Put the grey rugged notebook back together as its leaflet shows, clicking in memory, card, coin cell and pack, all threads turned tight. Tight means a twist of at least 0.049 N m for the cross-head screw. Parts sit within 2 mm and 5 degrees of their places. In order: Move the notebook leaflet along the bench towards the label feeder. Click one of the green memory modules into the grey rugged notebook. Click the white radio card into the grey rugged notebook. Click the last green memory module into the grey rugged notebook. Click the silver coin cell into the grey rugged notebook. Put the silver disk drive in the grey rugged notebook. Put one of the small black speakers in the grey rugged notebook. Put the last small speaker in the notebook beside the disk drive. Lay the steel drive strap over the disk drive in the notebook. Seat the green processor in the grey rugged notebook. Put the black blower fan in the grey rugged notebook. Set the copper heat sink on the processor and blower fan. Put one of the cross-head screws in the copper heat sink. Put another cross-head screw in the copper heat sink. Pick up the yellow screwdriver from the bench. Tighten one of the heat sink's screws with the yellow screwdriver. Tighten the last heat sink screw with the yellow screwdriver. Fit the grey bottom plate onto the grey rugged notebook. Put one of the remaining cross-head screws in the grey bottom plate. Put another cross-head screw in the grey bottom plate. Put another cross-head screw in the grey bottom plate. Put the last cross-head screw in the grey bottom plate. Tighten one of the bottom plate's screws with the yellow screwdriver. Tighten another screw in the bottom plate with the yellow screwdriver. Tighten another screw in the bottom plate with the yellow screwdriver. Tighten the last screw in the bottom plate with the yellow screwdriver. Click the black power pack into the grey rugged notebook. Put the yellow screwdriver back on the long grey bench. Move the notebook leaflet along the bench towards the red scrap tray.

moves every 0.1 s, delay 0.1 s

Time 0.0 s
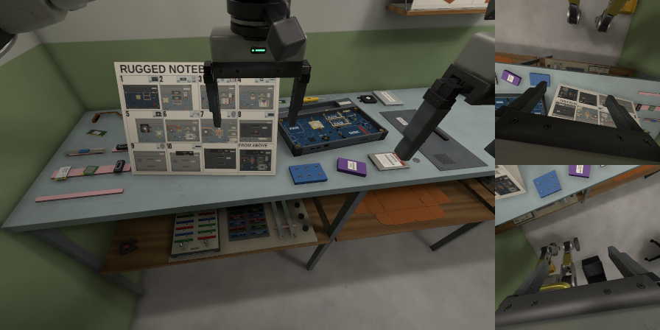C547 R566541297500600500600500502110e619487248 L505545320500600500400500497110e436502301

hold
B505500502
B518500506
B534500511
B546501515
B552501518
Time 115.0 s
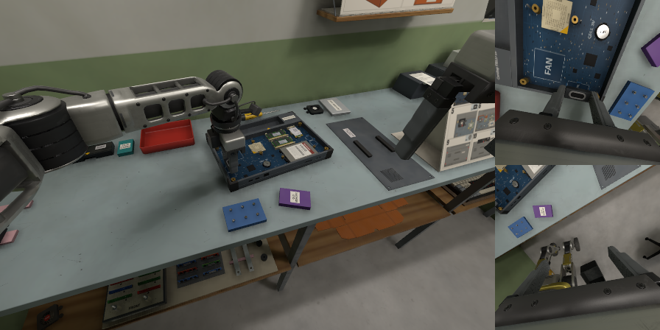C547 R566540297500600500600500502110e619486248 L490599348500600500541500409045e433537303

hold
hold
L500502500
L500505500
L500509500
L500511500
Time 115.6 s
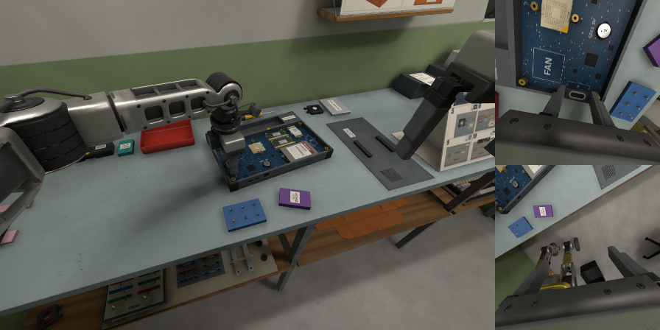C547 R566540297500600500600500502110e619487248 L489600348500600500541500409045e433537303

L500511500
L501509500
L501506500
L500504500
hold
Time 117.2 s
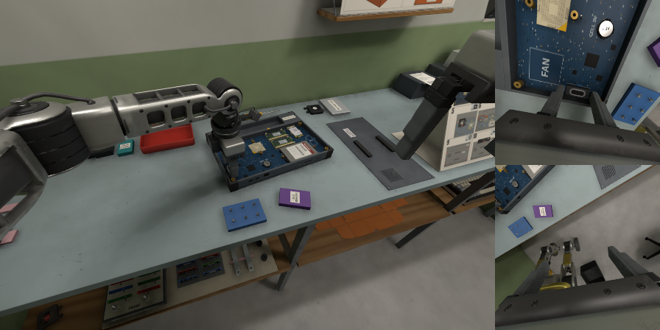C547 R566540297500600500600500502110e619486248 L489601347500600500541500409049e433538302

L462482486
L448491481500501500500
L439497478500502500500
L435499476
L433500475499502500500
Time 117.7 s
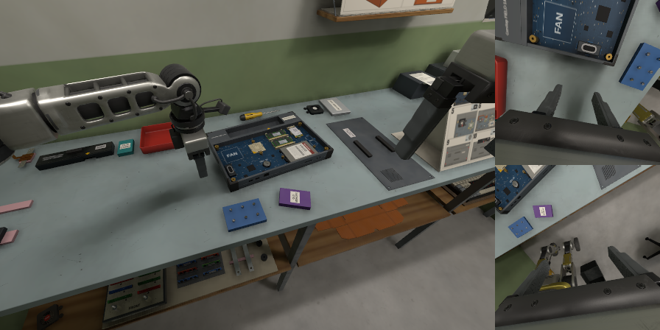C547 R566540297500600500600500502110e619487248 L467593339500600501539501408057e410534295

L433501475499502500500
L433501475499502500500
L434501475499502501500
L434501475499502501500
L434500476500502500500
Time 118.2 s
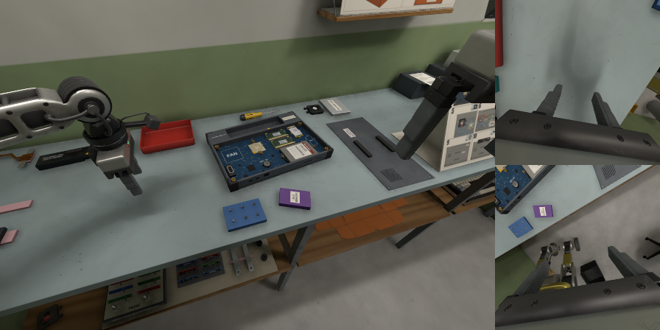C547 R566540297500600500600500502110e619487248 L432593326500600501535500406057e384532272

L434500476500502500500e477490449
L434500475499502500500e483489453
L434500475499502500500
L434500476500502501500
L434500476500502501500
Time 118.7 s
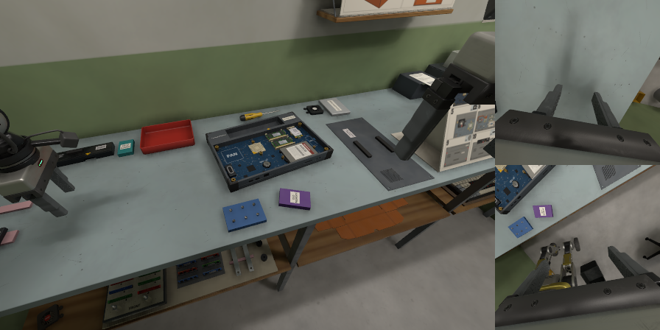C547 R566541297500600500600500502110e619487248 L396593313500600500532500405057e373528245

L437501477500502500500
L443503479500502500500
L455507483
L471512489
L485516494
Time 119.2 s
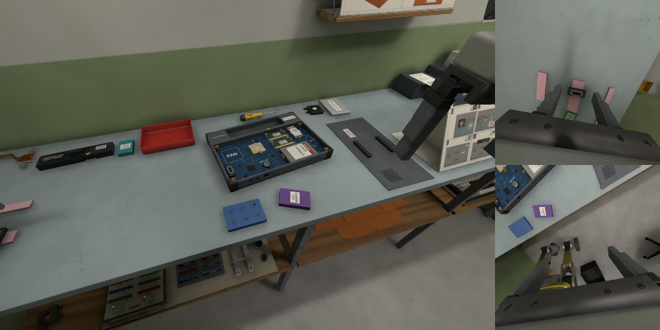C547 R566541297500600500600500502110e619487248 L364595301500600501529500404057e371526231

L495517498
L499515500
L501511501
L500506500
hold
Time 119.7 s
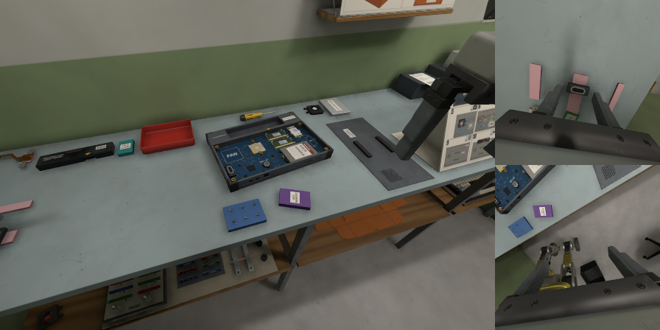C547 R566541297500600500600500502110e619487248 L361602300500600500529500404057e371526231

L500500500
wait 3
L500501499
L499503499
L499506498
L499508498
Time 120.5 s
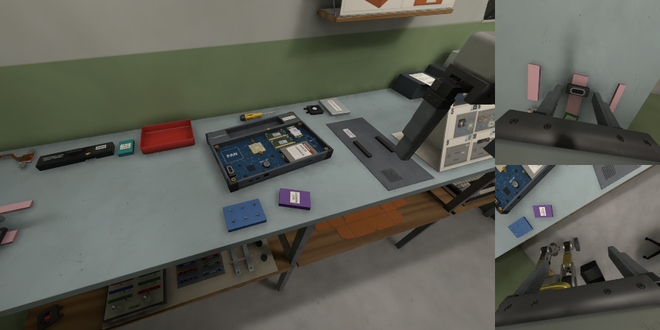C547 R566541297500600500600500502110e619487248 L360604299500600500529500404057e371526232

L499508499
L500507500
L500505500
L500503500
hold
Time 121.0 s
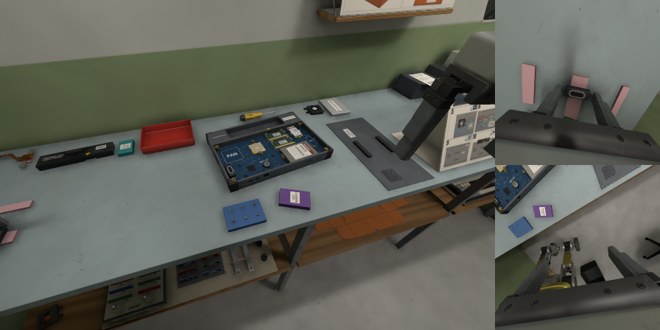C547 R566541297500600500600500502110e619487248 L360607299500600500529500404057e371527232

hold
L500500500500500500460
L500500500500500500460
L500500500500500500460
L500500500500500500490
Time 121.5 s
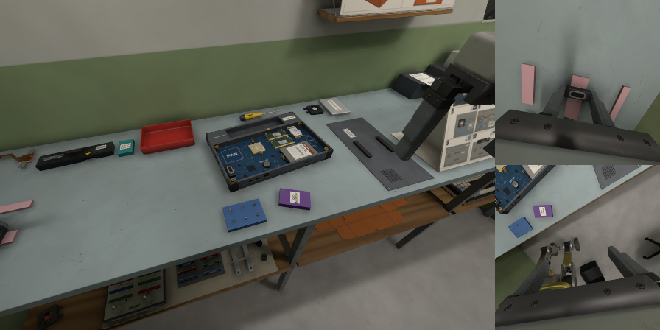C547 R566541297500600500600500502110e619487248 L360608299500600500529500404045e371527232

L500500500500500500490
L500500500500500500490
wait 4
L500494500
L500486500
L502475500500499500500
L506468500499496500500
L518466502499489500500
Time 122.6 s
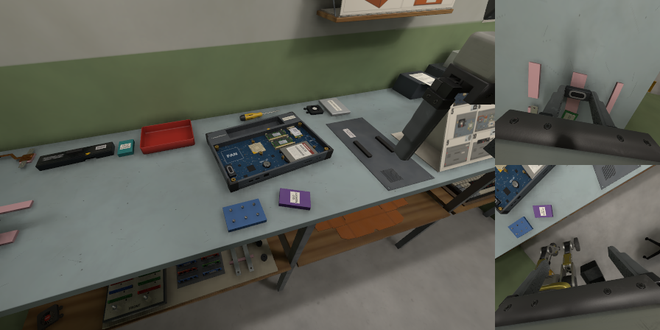C547 R566541297500600500600500502110e619487248 L360602299500600501529501404045e371526230

L532468502500480500500
L548473503500471500500
L559478504500465500500
L561482505500464500500
L556484504500466499500
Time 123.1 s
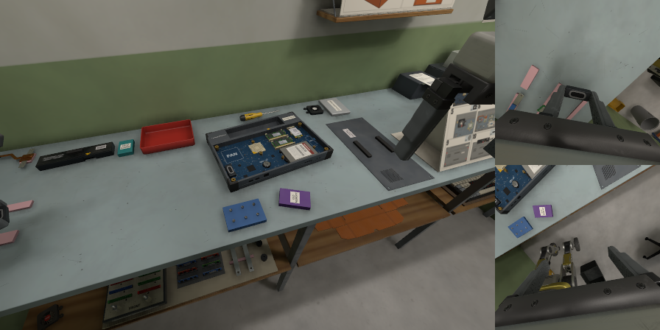C547 R566541297500600500600500502110e619487248 L384585300499600500570501429045e371525229

L542488503500474499500
L526493502500484499500
L513497501500492499500
hold
hold
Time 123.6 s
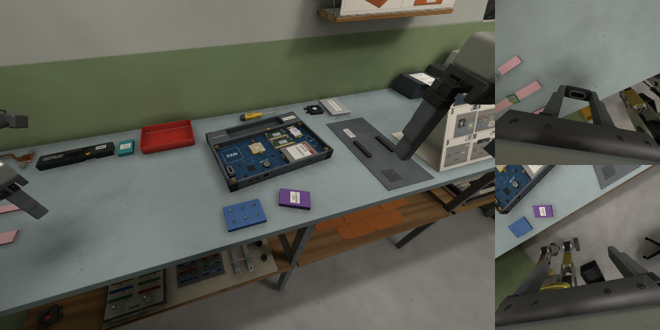C547 R566541297500600500600500502110e619487248 L400580302500600500590500456045e371525235

hold
B500500498
B500500492
B501500482
B501500472
R501500500 L501500501 B501500464
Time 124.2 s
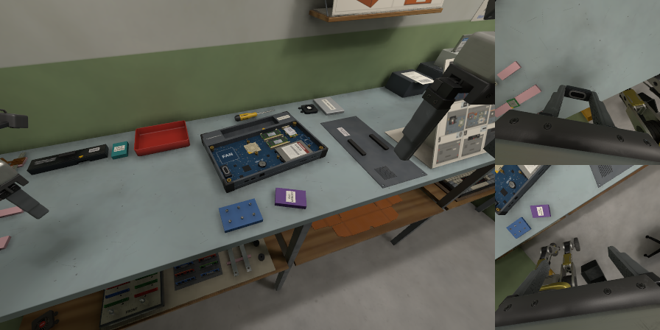C546 R566541297500600500600500502110e619487249 L400580302500600500590500456045e371525233

B501500456
B502500448
B502500441
B502500434
B502500429
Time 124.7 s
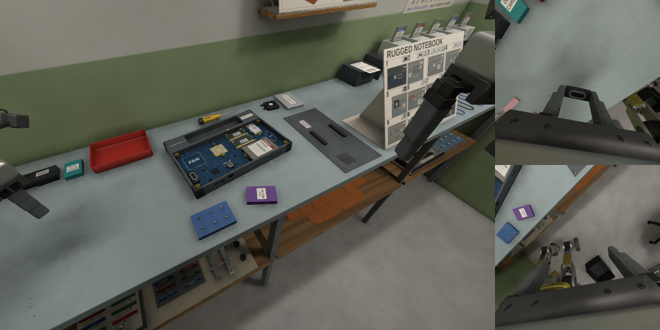C547 R566541297500600500600500502110e618487251 L400581302500600500590500456045e371526232

R501500499 B503500425
L501500501 B503500422
B503500419
B503499418
B503499419
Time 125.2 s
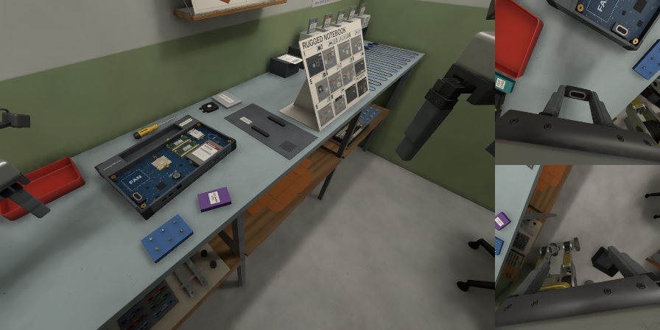C547 R566541297500600500600500502110e618487251 L400581302500600500590500456045e371526231

B502500420
B502500422
B502500425
B502500429
L500500500 B502500434
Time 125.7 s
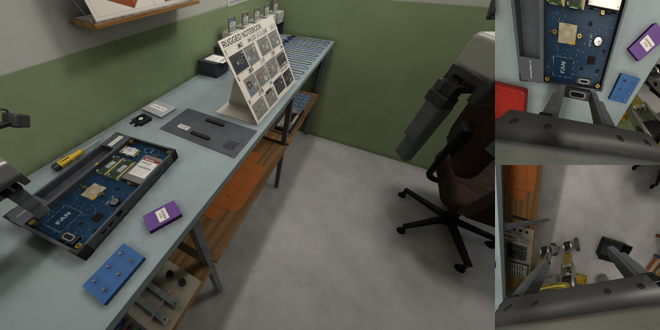C547 R566541297500600500600500502110e619487251 L400581302500600500590500456045e371526232

B502500441
R499500500 B502500448
L499500500 B502500455
L499500499 B502500463
B501500473
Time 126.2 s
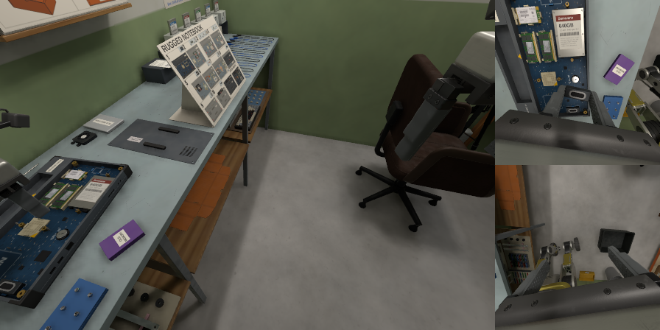C547 R566541297500600500600500502110e619487249 L400580302500600500590500456045e371526234

B500500482
R499500501 L499500499 B500500491
hold
hold
hold
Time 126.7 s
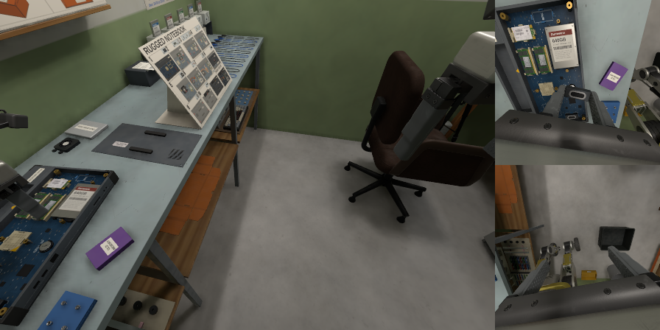C547 R566541297500600500600500502110e619487248 L400581302500600500590500456045e372525235

hold
L498502509500498500500
L494506520500495500500
L489511536500491500500
L486515550500487500500
L483517560501485500500
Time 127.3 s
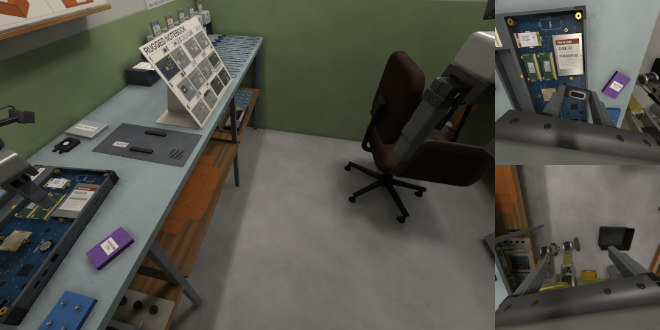C547 R566541297500600500600500502110e619487248 L398582307500600500592500461045e372527242

L482519562501484501500
L485520554501486501500
L488520543501489501500
L492519526501493501500
L496517512
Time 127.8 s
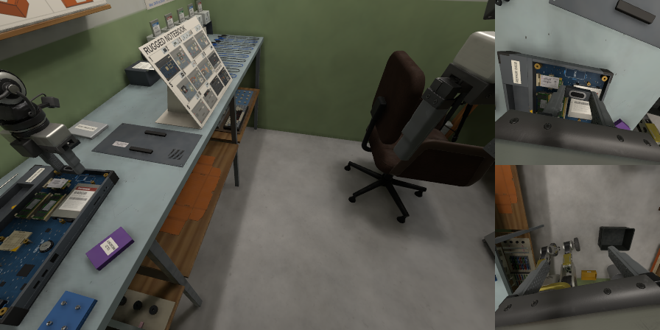C547 R566541297500600500600500502110e619487248 L389593339500600500599500488045e382534267

L498513504
L500508501
L500504500
hold
hold
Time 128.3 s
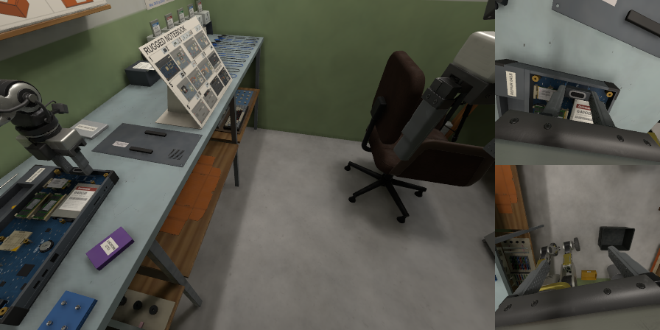C547 R566541297500600500600500502110e619487248 L388599342499600500600501490045e384537270

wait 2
L500502500500499500500
L500505500
L500509500
L500511500
L500511500
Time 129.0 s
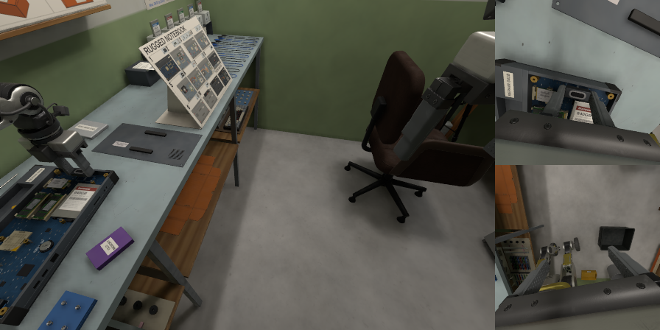C547 R566541297500600500600500502110e619487248 L388601342499600500600501491045e384537270

L500509500
L500505500
L500505500
hold
hold
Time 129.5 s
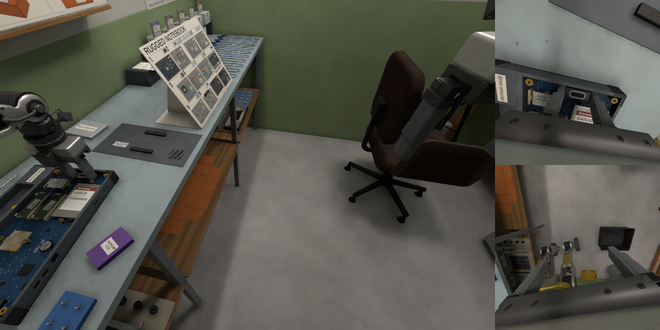C546 R566541297500600500600500502110e619487248 L388605342500600500600500491045e384539270

hold
L500503501500499501510
L500503501500499501504
L502503500500500500500
hold
L500500500
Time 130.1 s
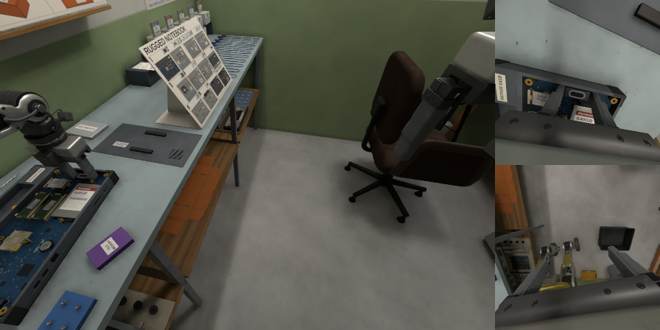C546 R566541297500600500600500502110e619487248 L388605342500600500600500492049e384539271

L500496500
L500487499500499500500
L501477497500497500500
L503472489500491500500e491487489
L506473479500482500500e486484479
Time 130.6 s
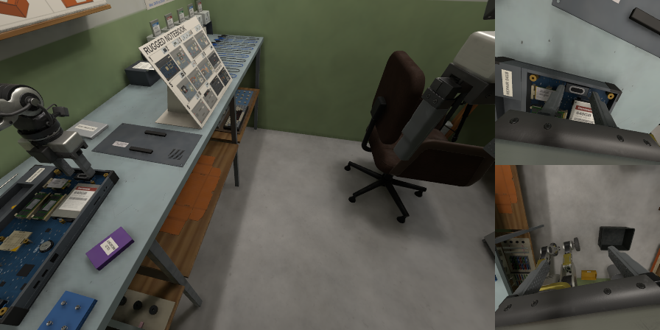C547 R566541297500600500600500502110e619487248 L388601341500600500600500493049e384537269

L509477468500473500500e483487470
L512482458500465500500
L514484452500460500500
L514485450499458499500
L514487452499460499500
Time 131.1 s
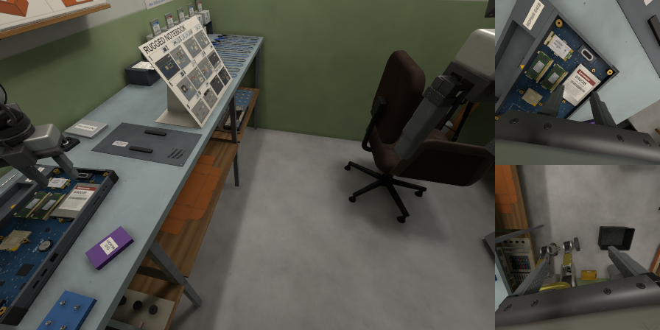C547 R566540297500600500600500502110e619486248 L393587323499600501589501545049e375530253

L513488457499464499500
L510490466499471499500
L506494477499480500500
L504497487499489500500
L502499495
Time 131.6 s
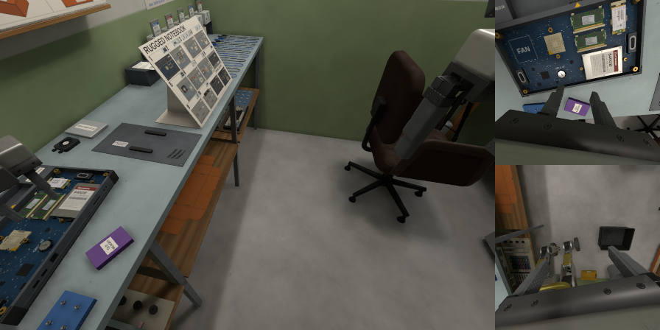C546 R566540297500600500600500502110e619486248 L399581303499600500549500587049e372526236

hold
hold
L500500500500500500500 B500500503
B500500510
B500500520
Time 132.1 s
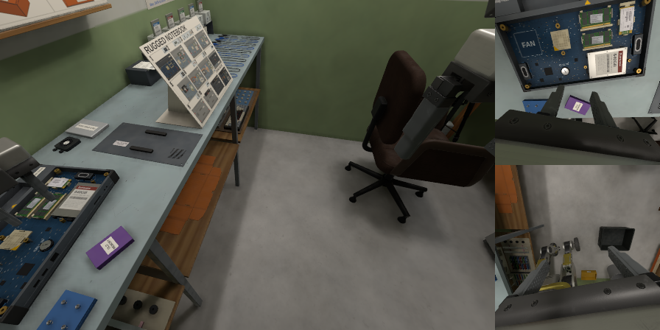C547 R566540297500600500600500502110e619486248 L400581301499600500546501589049e371526236

L499500500 B500500531
R499500500 B500500542
L499500499 B500500551
R499500501 B500500559
B500500566
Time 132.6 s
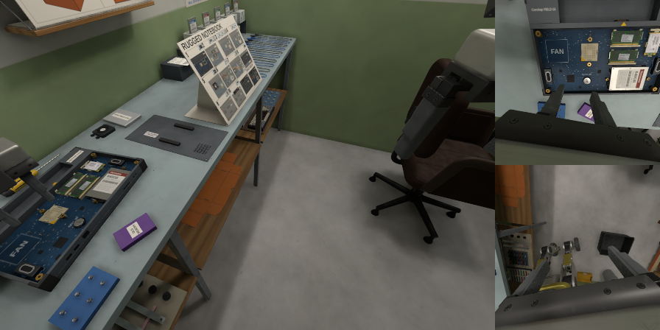C547 R566540297500600500600500502110e619486248 L399581301499600500546501589049e371526235

B500500572
B500500576
B500500579
B500500580
B500500579
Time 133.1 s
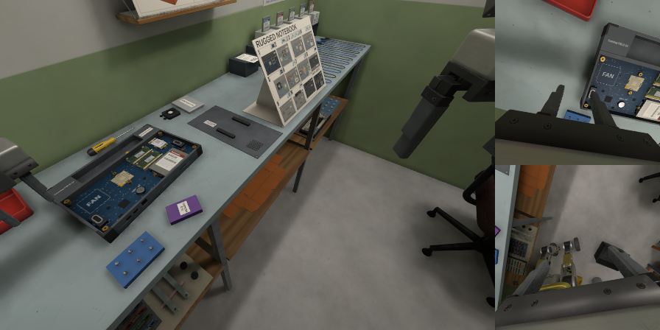C547 R566540297500600500600500502110e619486245 L399581301499600500546501589049e372526239

B500500577
B500500574
B500500569
B500500563
B500500555
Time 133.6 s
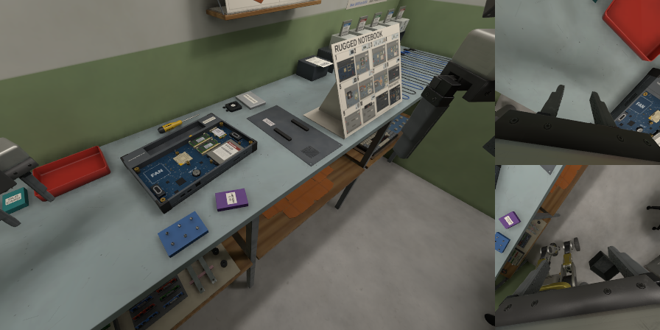C547 R566540297500600500600500502110e619486246 L399581301499600500546500589049e372526238

B500500547
B500500537
B500500527
R501500499 B500500516
L501500501
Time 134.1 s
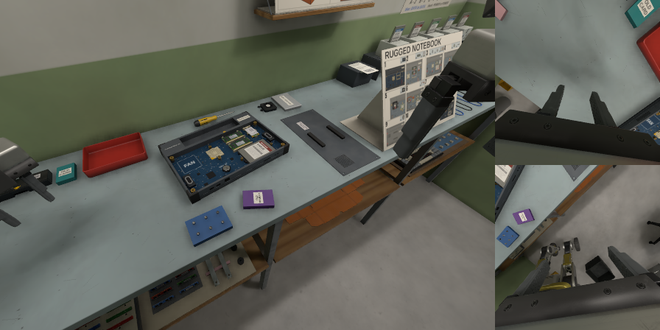C547 R566540297500600500600500502110e619486248 L399581301499600500546500589049e372526236

hold
hold
hold
L492501498501498501479
L483502494501495502500
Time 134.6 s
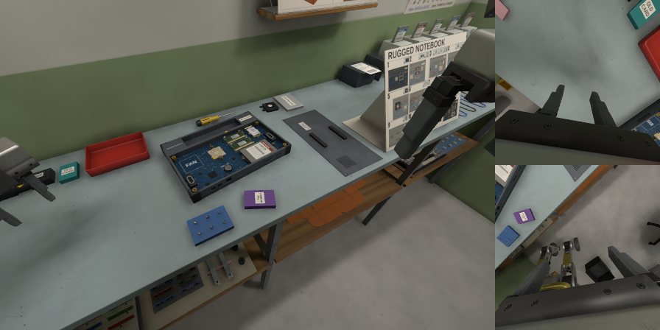C547 R566540297500600500600500502110e619486248 L400581301499600500546501589049e371526235

L468504489502491504500
L454506486503488506500
L443507482503485508500
L439508480502483509500
L437508479502482510500
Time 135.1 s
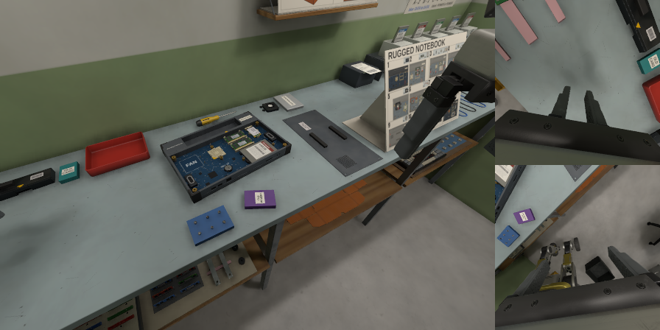C547 R566540297500600500600500502110e619486248 L377584294489599503526500597028e372522223

L436508479501482510500
L436507478501483510500e502499489
L437507478500483510500
L437507478500482510500
L437508478499482510500
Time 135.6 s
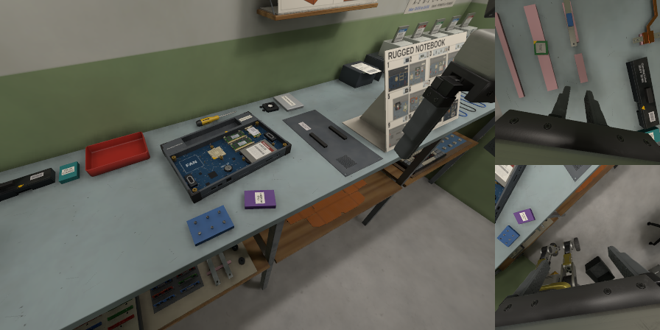C547 R566540297500600500600500502110e619486248 L346588284473596498496501600028e373520215

L437508478498483510500
L439508479498483509500
L447509481498485508500
L458511485498488507500
L473514491498493505500
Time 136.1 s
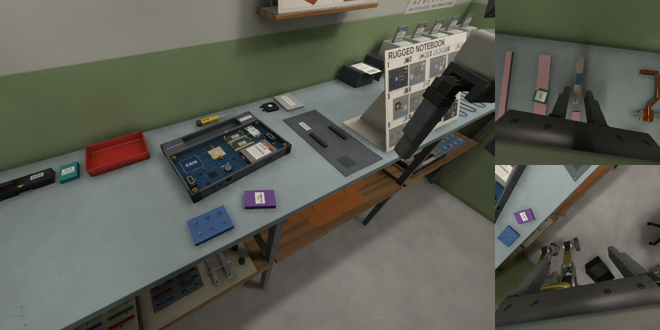C547 R566540297500600500600500502110e619486248 L311593271459590483463501593028e372522222

L486516496499496503500
L495517500
L499516501
L500512500
L501507501
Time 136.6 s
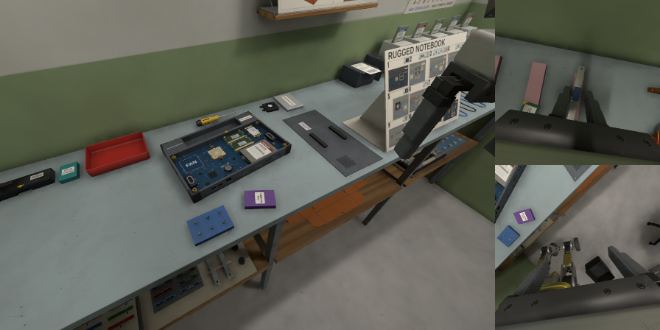C547 R566540297500600500600500502110e619486248 L305601269457588480458500591028e371525228

L501504501
hold
L500500500
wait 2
L498501498
L495502497
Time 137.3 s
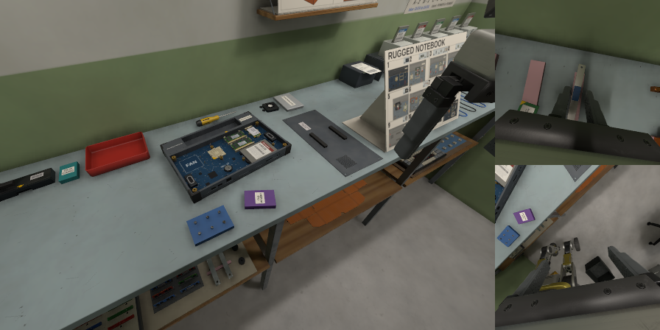C547 R566540297500600500600500502110e619486248 L305602269457588480458500591028e371526229

L496504498
L499506500
L500508500
L500509500
L501508500
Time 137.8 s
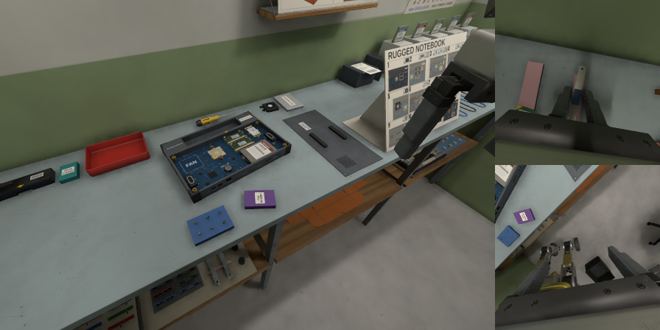C547 R566540297500600500600500502110e619486248 L304605268457588480458500591028e371526230

L501505500
hold
hold
L499500500500501500472
hold
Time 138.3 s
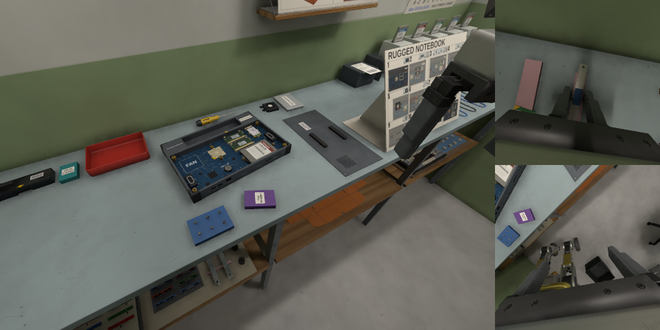C547 R566540297500600500600500502110e619486248 L304607268457588480458500591027e371527231

hold
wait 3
L501500498500500500510
L501500498500500500506
L500499498
hold
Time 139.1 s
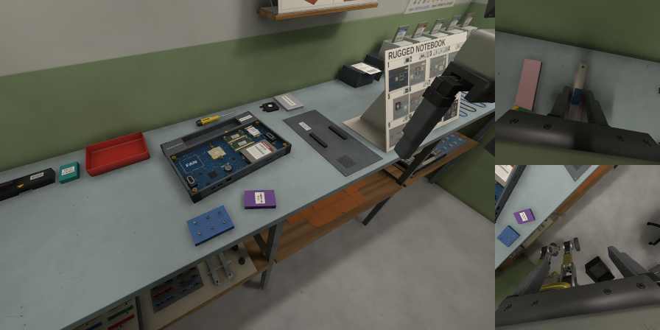C547 R566540297500600500600500502110e619486248 L304607268457588480459500591030e371527231

L500497500
L500492500
L500489500
L500489501
L500492500
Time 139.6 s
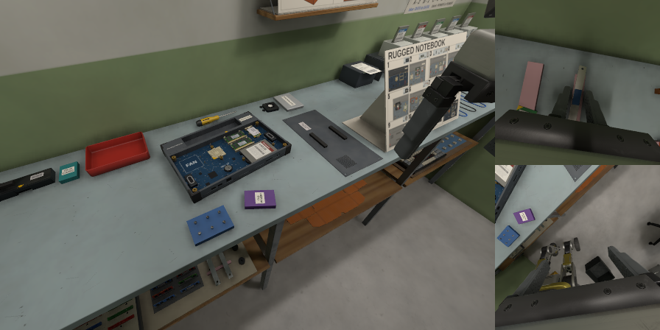C547 R566540297500600500600500502110e619486248 L304604268457588481459500591028e371526230

hold
hold
hold
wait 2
L500502501
L500504501
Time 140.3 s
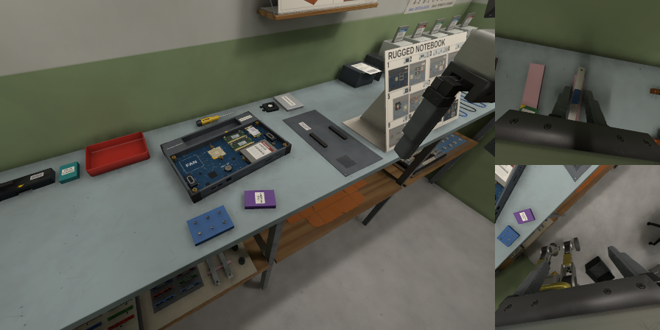C547 R566540297500600500600500502110e619486248 L304602268457588481459500591028e371525229

L500506500
L500508500
L500509500
L500508500
L500505500
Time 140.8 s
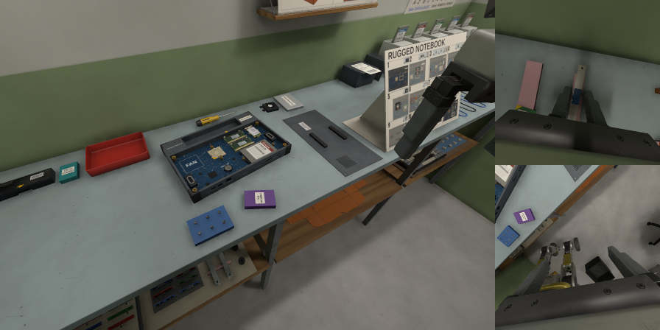C547 R566540297500600500600500502110e619486248 L304606268457588480459500591028e371526230

hold
hold
L500500500499500500472
hold
hold
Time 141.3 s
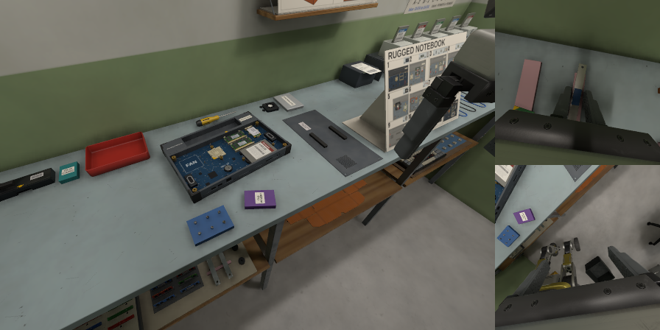C547 R566540297500600500600500502110e619486248 L304607268457588481459500591025e371527231

hold
hold
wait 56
L501501498501500500510
L501501498501500500507
hold
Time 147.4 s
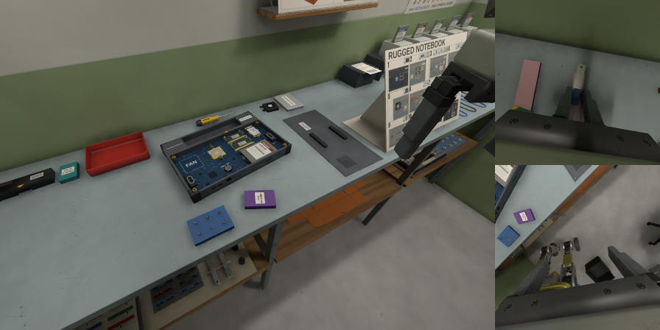C547 R566540297500600500600500502110e619486248 L304607269457588479459501591031e371527232

hold
L500497500
L500492500
L500489500
L500489500
